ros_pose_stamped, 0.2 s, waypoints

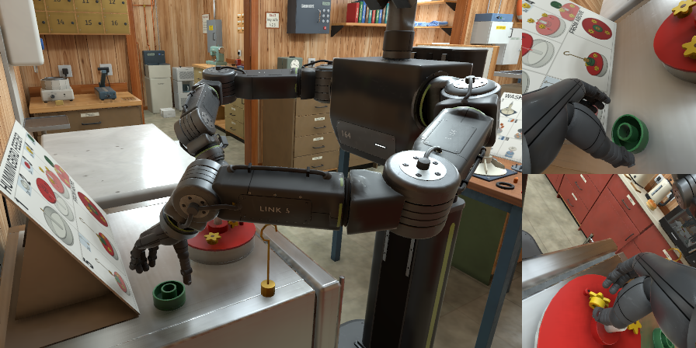R 451 -43 75, 0 0 -100, -39 92 0, 29, tips 12 19 104, 18 60 105, 3 60 105, -11 61 102, -23 63 92. L 634 84 61, 0 0 -100, -50 86 0, 74, tips 12 4 104, 17 -83 106, 3 -83 106, -11 -83 102, -23 -83 88. Base. Camera 757 639 443, -45 -82 -35, -88 48 1
right_pose: {position: {x: 0.4508, y: -0.0427, z: 0.0750}, orientation: {x: -0.197, y: 0.980, z: 0.001, w: 0.000}}
right_gripper: {position: 0.0289}
right_thumb: {thumb_x: 0.0124, thumb_y: 0.0188, thumb_z: 0.1041}
right_index: {index_x: 0.0178, index_y: 0.0603, index_z: 0.1051}
right_middle: {middle_x: 0.0033, middle_y: 0.0602, middle_z: 0.1050}
right_ring: {ring_x: -0.0109, ring_y: 0.0615, ring_z: 0.1023}
right_little: {little_x: -0.0232, little_y: 0.0627, little_z: 0.0918}
left_pose: {position: {x: 0.6336, y: 0.0841, z: 0.0605}, orientation: {x: 0.261, y: -0.965, z: 0.000, w: 0.000}}
left_gripper: {position: 0.0743}
left_thumb: {thumb_x: 0.0125, thumb_y: 0.0041, thumb_z: 0.1043}
left_index: {index_x: 0.0175, index_y: -0.0831, index_z: 0.1057}
left_middle: {middle_x: 0.0029, middle_y: -0.0827, middle_z: 0.1056}
left_ring: {ring_x: -0.0106, ring_y: -0.0831, ring_z: 0.1025}
left_little: {little_x: -0.0233, little_y: -0.0833, little_z: 0.0883}
base: {forward: 0.0000, left: 0.0000, turn_left: 0.000}

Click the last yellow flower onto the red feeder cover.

right_pose: {position: {x: 0.4509, y: -0.0427, z: 0.0603}, orientation: {x: -0.197, y: 0.980, z: 0.000, w: 0.001}}
right_gripper: {position: 0.0291}
right_thumb: {thumb_x: 0.0126, thumb_y: 0.0184, thumb_z: 0.1041}
right_index: {index_x: 0.0178, index_y: 0.0602, index_z: 0.1051}
right_middle: {middle_x: 0.0034, middle_y: 0.0603, middle_z: 0.1050}
right_ring: {ring_x: -0.0109, ring_y: 0.0616, ring_z: 0.1023}
right_little: {little_x: -0.0231, little_y: 0.0624, little_z: 0.0918}
left_pose: {position: {x: 0.6335, y: 0.0844, z: 0.0603}, orientation: {x: 0.261, y: -0.965, z: 0.001, w: 0.001}}
left_thumb: {thumb_x: 0.0126, thumb_y: 0.0037, thumb_z: 0.1044}
left_index: {index_x: 0.0174, index_y: -0.0830, index_z: 0.1058}
left_middle: {middle_x: 0.0030, middle_y: -0.0829, middle_z: 0.1056}
left_ring: {ring_x: -0.0105, ring_y: -0.0833, ring_z: 0.1024}
left_little: {little_x: -0.0232, little_y: -0.0830, little_z: 0.0879}
base: {forward: -0.0001, left: 0.0000, turn_left: 0.000}
